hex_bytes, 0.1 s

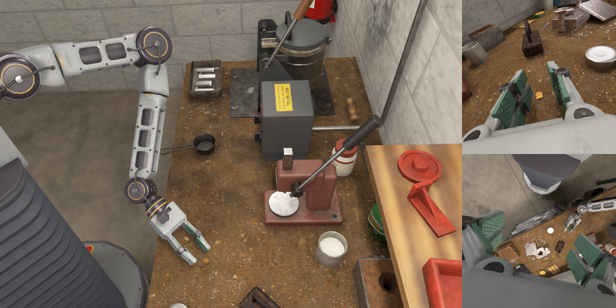R -490 351 344, 0 100 0, 72 0 69, 112. L -152 957 466, 67 40 -63, -68 -2 -73, 38. Camera 1018, -5 76 65, 100 6 0

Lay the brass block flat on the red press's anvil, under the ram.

8008008008008008000027E77ED7FD800800800A9D
